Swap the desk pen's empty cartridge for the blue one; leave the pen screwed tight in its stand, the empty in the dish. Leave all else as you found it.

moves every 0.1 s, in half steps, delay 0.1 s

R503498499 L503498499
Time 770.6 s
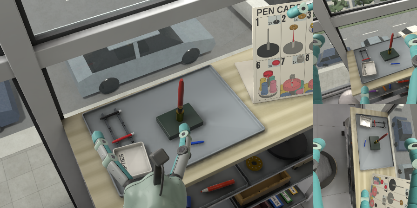C551 R570606374436577500504504600142t500418647i571541647m429541647e646596420 L488626331478531593588464532142t500582647i571459647m429459647e506657226

B503503496
B510512487
L498498499 B519523475
B529532465
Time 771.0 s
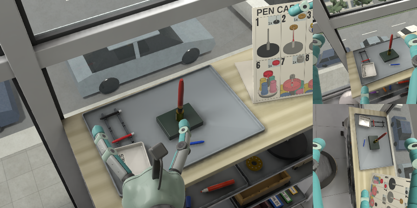C551 R570606375435576501507504600142t500418647i571541647m429541647e646596420 L487626334480531593589465530142t500582647i571459647m429459647e503657228

B536539457
B540543452
B540544451
B537541454
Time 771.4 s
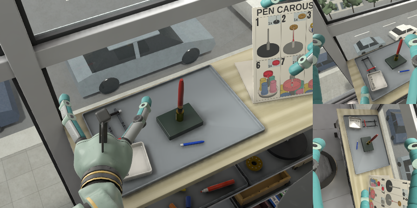C551 R556606381437577510520504598142t500418647i571541647m429541647e640596416 L469627352493531595591464519142t500582647i571459647m429459647e475657243

B531535460
B524527470
B515516481
hold
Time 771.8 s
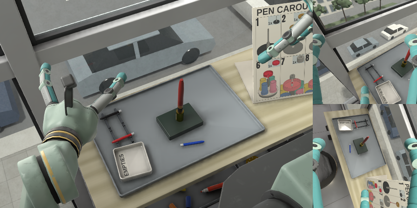C551 R548607387438577516530504595142t500418647i571541647m429541647e636596412 L458627367503531595593464509142t500582647i571459647m429459647e450657261

hold
hold
hold
hold
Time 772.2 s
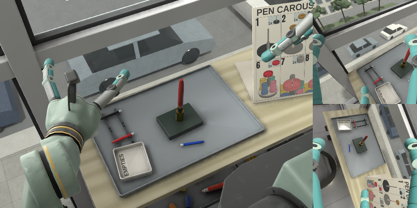C551 R551606387438576517531504595142t500418647i571541647m429541647e636596412 L461626368504531595593465508142t500582647i571459647m429459647e448657263

hold
hold
hold
hold
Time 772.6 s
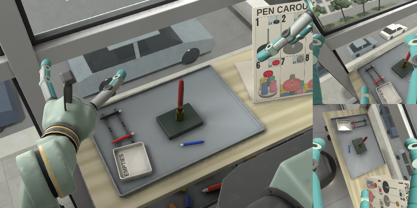C551 R549607388438577517531504595142t500418647i571541647m429541647e635596412 L458627369504531595593464508142t500582647i571459647m429459647e448657263

hold
hold
R500504500502498501500t500502500i499499500m501499500 L506500502497502503500t500498500i498501500m502501500
R497512503504494502500t500510500i492495500m508495500 L510502506494504508500t500490500i491505500m509505500
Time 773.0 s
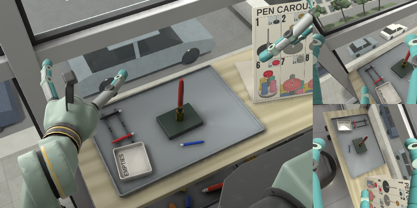C551 R549606387438577517531504595142t500418647i571541647m429541647e635596412 L459626368504531595593464508142t500582647i571459647m429459647e448657263

R494526504507490503500t500512500i490494500m510494500 L522504514487506516500t500488500i490506500m510506500
R491536505511484505500t500511500i491495500m509495500 L535506521481510525500t500489500i490506500m510506500
R488554508517478507500t500507499i491495499m509495499 L547508528473514534500t500492500i491505500m509505500
R481566514520474508500t500506500i491495500m509495500 L555512534468520541500t500494500i490506500m510506500
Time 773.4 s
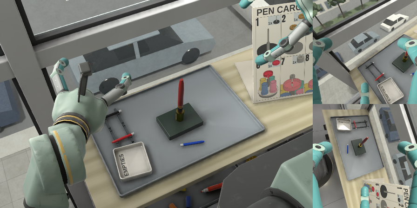C551 R547612388435575516523499597123t500431647i560535647m440535647e637600411 L463628371504540591597476506122t500569647i560466647m440466647e443651267

R477578519523470512500t500505500i491495500m509495500 L560514538465524544500t500495500i490506500m510506500
R477584519527468513500t500506500i490494500m510494500 L561514540462528545500t500495500i490506500m510506500e471426627
R479588513530468512500t500507500i490494500m510494500 L563514541461532542500t500494500i490506500m510506500
R478588511531470513500t500508500i490494500m510494500 L566514540462534540500t500492500i490506500m510506500
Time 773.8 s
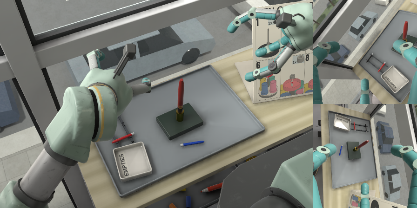C551 R542627392427567514504484599101t500438647i549528647m451528647e643615408 L474632379503561579600505493100t500562647i548472647m452472647e435637285

R476588512531470513500t500508500i490494500m510494500 L566516540462538539500t500491500i490506500m510506500e502414620
R475588513531470513500t500508500i490494500m510494500 L564516539461540536500t500491500i490506500m510506500e509404614
R477588514533472514500t500508500i490494500m510494500 L561516540461540531500t500491500i489506500m511506500e520406608
R475588513533474514500t500508500i489494500m511494500 L561516540462542530500t500492500i489506500m511506500
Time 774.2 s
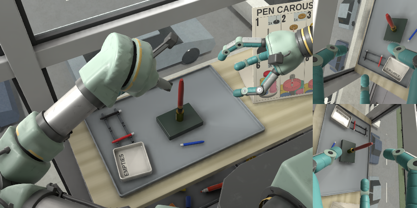C551 R537644395420558511487464593077t500448647i538521647m462521647e650629401 L486636386502580560591523465075t500552647i537479647m463479647e435621309

R473586513533474514500t500511500i489494500m511494500 L561516540463544528500t500489500i489506500m511506500
R470586514535474515500t500512500i494497500m506497500 L563516541461546525500t500488500i489506500m511506500
R467584512535476515500t500512500i495497500m505497500 L562516543461548521500t500488500i495503500m505503500
R462584508537478515500t500512500i497498500m503498500 L560518542461548516500t500487500i495503500m505503500
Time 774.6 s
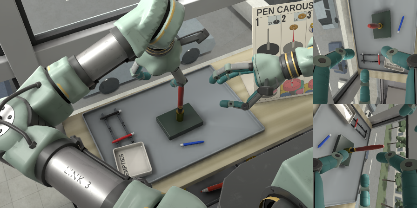C551 R532661398413549509476443579052t500460647i527516647m473516647e653639394 L498640394501593538572525435047t500539647i524486647m476486647e442607328

R459578505535478515500t500502499i496498499m504498499 L556522538462548514500t500487500i496502500m504502500
R460570503533480514500t500506498i489494496m511494496e482520497 L547526533463548511500t500498499i495503499m505503499e572476571
R465556501528484511500t500502499i498499499m502499499e470530494 L534530523466544508500t500494497i489507495m511507495
R470544499522490509500t500509498i493496497m507496497e472528495 L521532513472538504500t500497499i497502499m503502499
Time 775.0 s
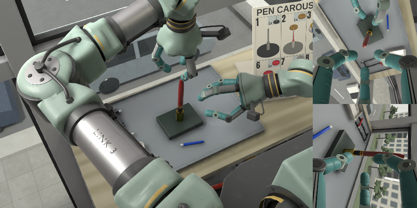C551 R525675399408538506473425561037t500468646i520512645m480512645e649647391 L508645401500599512546511412033t500528647i520489647m480489647e456599344

R477530497515494506500t500500501i505503502m495503502e476522496 L509528504481526503500t500490498i492505497m508505497
R484514498512496503500t500501500i499500500m501500500e481506503 L503518499489516500500t500487496i488506494m512506494
R493506497t500499502i505503502m495503502e488500504 L501508498496508500500t500500501i505497502m495497502
R497502497e494500504
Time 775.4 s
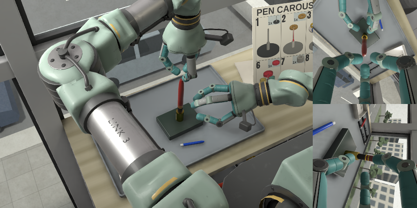C551 R521681400406534506473419552035t500471646i521512645m479512645e646651390 L510650402500600500531500405009t500517643i509495642m491495642e463598349

R499498497e496498505
Re496498505
hold
hold
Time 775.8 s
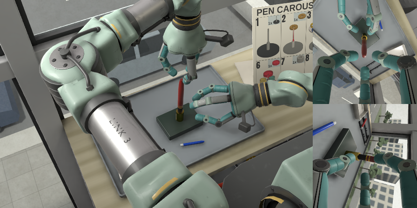C551 R521681400406534506473419552039t500472647i524514646m476514646e645651390 L510651402500600500530500405030t500523646i520489647m481489647e463599350

hold
R498496495 L498496495
R498494495 L497494492
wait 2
R500496496
